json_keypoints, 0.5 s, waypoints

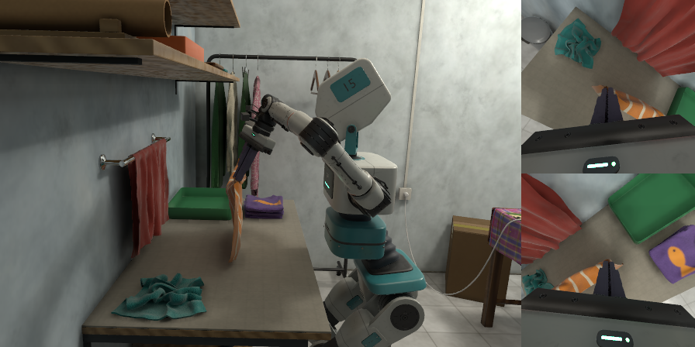R 469 -286 1056, 42 -1 -91, -61 -74 -28, 2. L 468 105 1055, 43 0 -90, 60 -74 29, 2. Base. Camera 397 1457 1349, 0 -98 -20, -100 0 3
{"right": {"points": [417.8, -285.2, 1164.9, 475.5, -277.7, 1059.3, 462.0, -294.0, 1053.1]}, "left": {"points": [416.8, 105.3, 1163.4, 475.1, 96.6, 1058.2, 461.6, 113.3, 1051.8]}, "base": [0.0, 0.0, 0.000]}

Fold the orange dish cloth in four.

{"right": {"points": [368.5, -286.3, 1170.0, 422.9, -277.0, 1062.7, 407.3, -295.7, 1056.1]}, "left": {"points": [368.2, 107.1, 1168.9, 421.1, 99.9, 1061.0, 408.8, 114.8, 1055.8]}}
